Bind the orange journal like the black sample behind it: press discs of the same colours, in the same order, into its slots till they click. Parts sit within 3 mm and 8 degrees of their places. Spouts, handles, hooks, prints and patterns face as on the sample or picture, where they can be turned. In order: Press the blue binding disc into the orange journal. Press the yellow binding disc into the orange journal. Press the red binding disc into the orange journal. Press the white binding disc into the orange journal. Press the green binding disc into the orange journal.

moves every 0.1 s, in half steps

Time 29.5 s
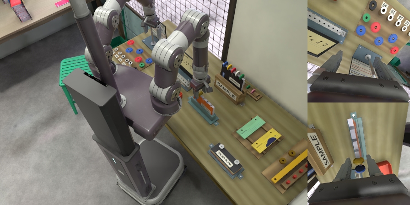C554 R531776460504600503418506443046e519650447 L467765572500600500420500561094e444660527

R509416509
R524412525498500499500e484428481
R539422545e475456473
R554434563501498498500e486480485 Le500500503
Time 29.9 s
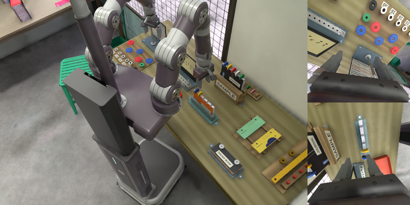C554 R536759466505600503418506443046e516637443 L467765572500600500420500561094e444660527

R564446572e504496505
R570458577502498497500e514508518
R570464577e520514524
R571468580502498497500e525522527
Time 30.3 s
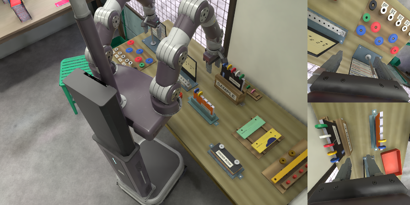C554 R550749482506600504419507442046e518637446 L467765572500600500420500561094e444660527

R571474580504498498500e528530533
R571480580505498496500e532538538
R572486581503500495500e534544542
R572496581503500495500e536556546
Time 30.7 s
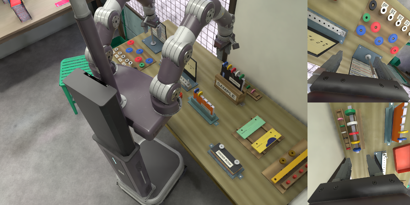C554 R565744499508600506420510441046e525645453 L467765572500600500420500561094e444659527

R571506580503500495500e541568546
R563530570e541580546
R551554556501500498500e539590545
R533574536502500501500e534588539
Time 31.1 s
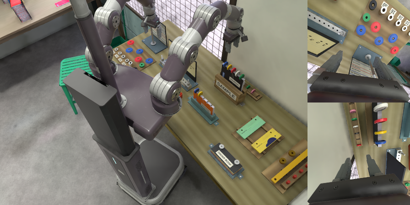C554 R578750514509599506420511441046e533661463 L467765572500600500420500561094e444659527

R516586519500500503500e526582529
R505590506498500503500e521578522
R500588500498500503500e515574520
R498588496498500503500e514572515
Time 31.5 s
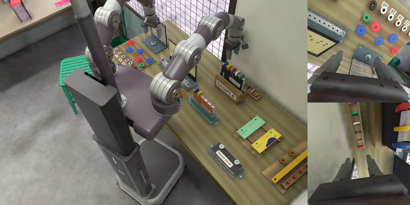C554 R580768517506600504420507441046e538677468 L467765572500600500420500561094e444659527

R498586496
R500582497
R498576499500500500500
R498562496
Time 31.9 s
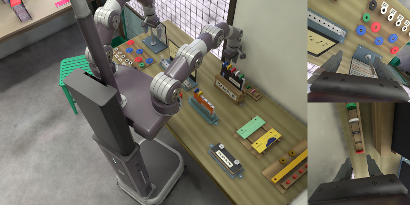C554 R581786517504600503420505441046e540691470 L467765572500600500420500561094e444659527

R498542496
R498522496
hold
hold
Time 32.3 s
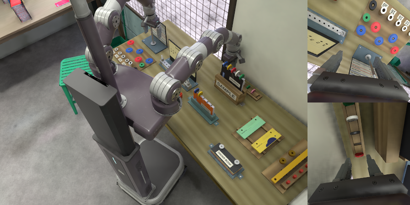C554 R580792517505600503420505441046e540697470 L467765572500600500420500561094e444659527

hold
R498510499
R498526499
R500540497
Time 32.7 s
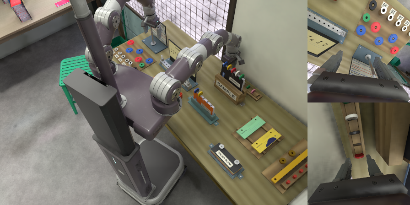C554 R580796517504600503420505441046e540699471 L467765572500600500420500561094e444659527

R500544497
R500540497
R498528499
R497514498
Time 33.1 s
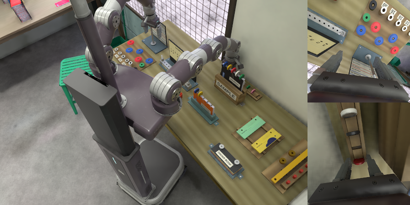C554 R581803517504600503420505441046e540709470 L467765572500600500420500561094e444659527

hold
R498498496
R500498497502500501460
R500498497502500501460
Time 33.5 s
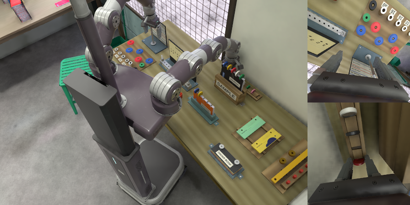C554 R581804517504600503420505441032e540709470 L467765572500600500420500561094e444659527

R500498497500500500461
hold
R497496498
R497484498
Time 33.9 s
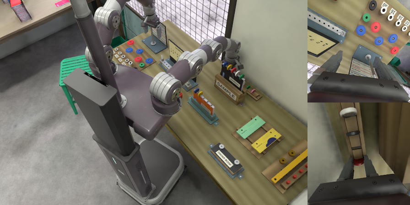C554 R581803517504600503420505441032e540709470 L467765572500600500420500561094e444659527

R498468499
R498446499
R498436496
R498454496
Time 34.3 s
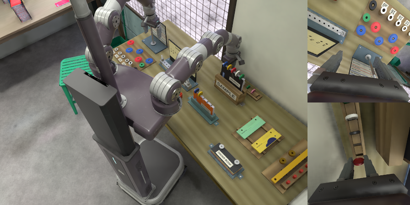C554 R581793517505600503420506441032e541699470 L467765572500600500420500561094e444659527

hold
hold
hold
R498482499
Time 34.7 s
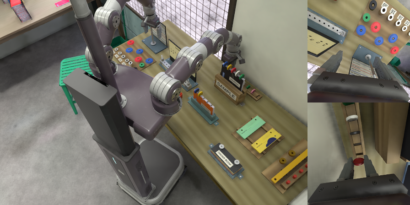C554 R581792517504600503420505441032e541697470 L467765572500600500420500561094e444659527

R498464499
R497440498
R498424496501500498500
R498412496
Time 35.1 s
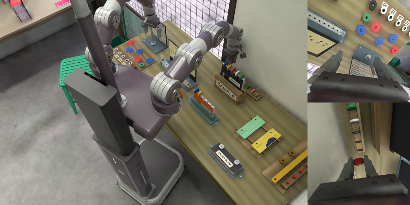C554 R581779517505600504420507441032e540687470 L467765572500600500420500561094e444659527

R498408496501500498500
R497404498502500497500
R497400498503500495500
R493400490503500495500
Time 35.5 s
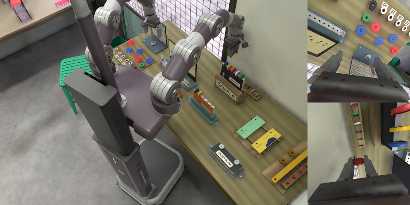C554 R580760517508599506420511441032e537671467 L467765572500600500420500561094e444659527

R485402480502500497500
R469416458501500498500
R454436437
R441464421
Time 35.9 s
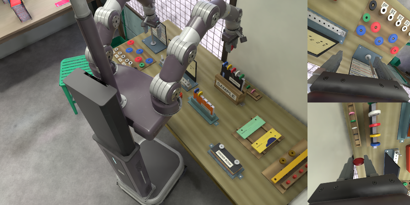C554 R573744507510599508420513441032e530653458 L467765572500600499420500561094e444659527

R433484411498502503500
R431498407495502504500
R433506405494500505500
R433512408495500507500
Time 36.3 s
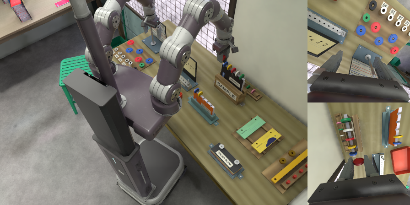C554 R560744488508599506420510441032e522640448 L467765572500600499420500561094e444660527

R431518407495502507500
R433526408495502507500
R435532409495502507500
R435538412497502505500e496490482 Le502504501
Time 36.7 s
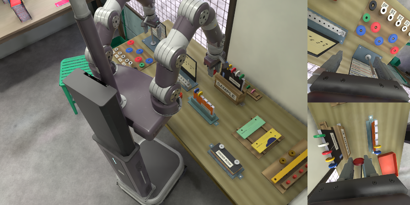C554 R546750470505600504419506442032e517635440 L467765572500600500420500561094e444660527

R437544416497502505500
R446554424497502505500
R457560440495500504500
R471552462496500502500
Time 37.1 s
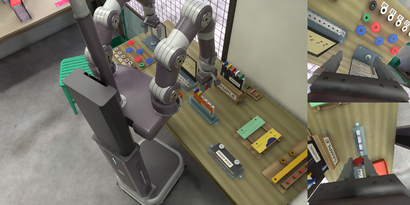C554 R536762455502600501418502442032e520637440 L467765572500600500420500561094e444660527

R486538482
R495520494
hold
hold
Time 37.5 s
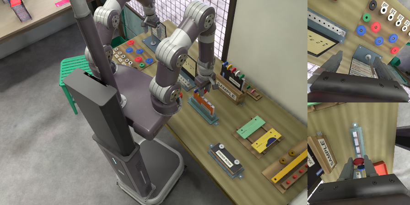C554 R535766454502600501418502443032e523641442 L467765572500600500420500561094e444660527

hold
R501510498
R501522498
R501536498
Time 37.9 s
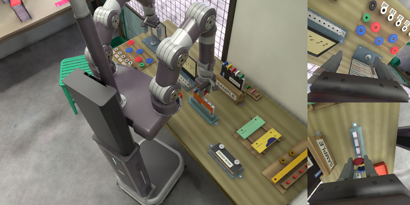C554 R535769454502600501418502443032e524643444 L467765572500600500420500561094e444660527

R500540497
R500534497
R498522499
R497516498
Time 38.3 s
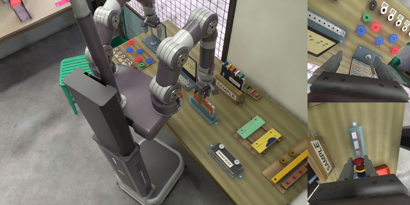C554 R536776454501600501418502443032e526650445 L467765572500600500420500561094e444660527

R497516498
R500514497
R501512498
R500506497
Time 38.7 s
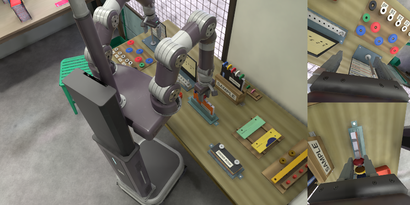C554 R535778454502600501418502443032e526652445 L467765572500600500420500561094e444660527

R501500498
R501496498
R501492498
R500488497
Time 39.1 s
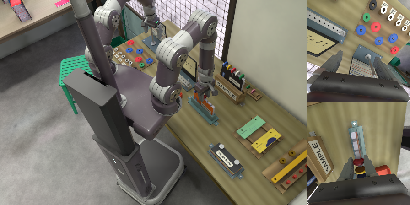C554 R536778454502600501418502443032e526652445 L467765572500600500420500561094e444660527

R498488499
hold
hold
R500498497
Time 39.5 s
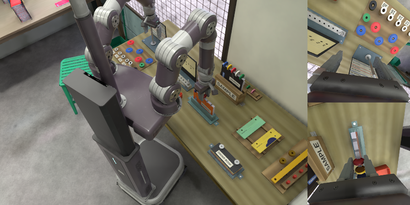C554 R536776454502600501418502443032e525651445 L467765572500600500420500561094e444660527

hold
hold
hold
R498502499
R498506499
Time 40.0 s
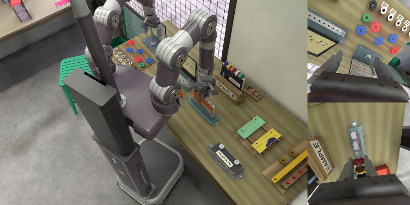C554 R535777454502600501418502443032e526651445 L467765572500600500420500561094e444660527

R501508498
R501508498
R498508499
R500508497
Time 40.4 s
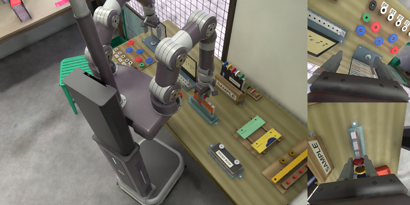C554 R536778454502600500418502443032e526652445 L467765572500600500420500561094e444660527

hold
R500504497502500501514
hold
hold
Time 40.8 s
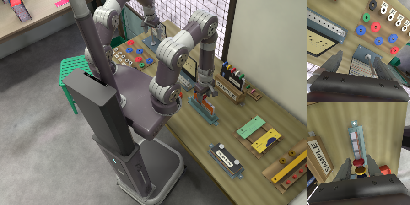C554 R536779454502600501418502442046e527653446 L467765572500600500420500561094e444660527

hold
R497494498
R497484498
R498468499
